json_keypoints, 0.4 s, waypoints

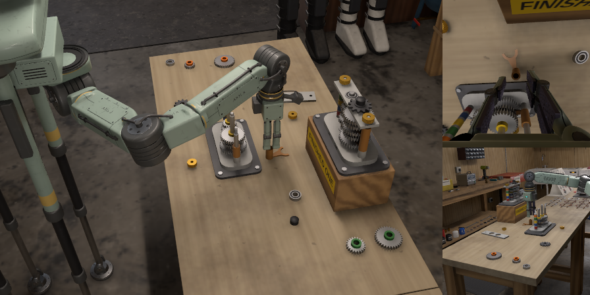R 737 -170 77, 0 0 -100, -7 -100 0, 40. Base. Camera 438 -1233 1054, 11 73 -68, 98 -19 -4
{"arm": {"points": [737.2, -170.1, 197.5, 739.3, -140.5, 77.5, 735.2, -199.9, 77.5]}, "base": [0.0, 0.0, 0.000]}

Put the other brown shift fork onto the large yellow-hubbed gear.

{"arm": {"points": [737.6, -169.1, 155.0, 738.1, -139.4, 35.0, 737.1, -198.9, 35.0]}, "base": [-0.1, 0.0, 0.000]}
